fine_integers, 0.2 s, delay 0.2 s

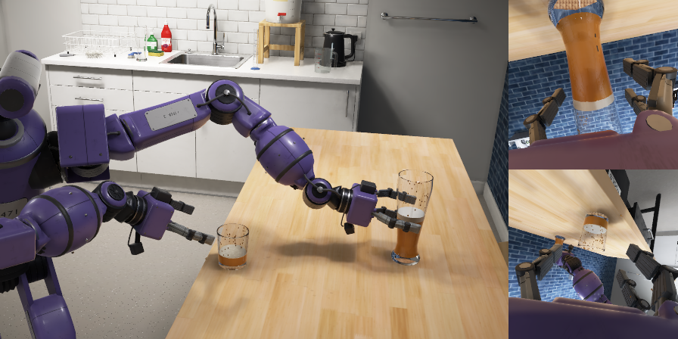R 328 366 1041, 0 87 -49, -100 0 0, 110. L 545 862 1037, 63 75 -21, -77 64 -3, 110. Camera 1446 -234 1680, -77 52 -36, 55 83 2
32752,36572,104086,-15790,15763,9244,11008,54452,86210,103673,-7948,16364,6072,10998

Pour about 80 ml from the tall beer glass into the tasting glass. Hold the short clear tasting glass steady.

32740,36551,104119,-15777,15754,9230,10950,50638,81771,104955,-7950,16369,6066,10996
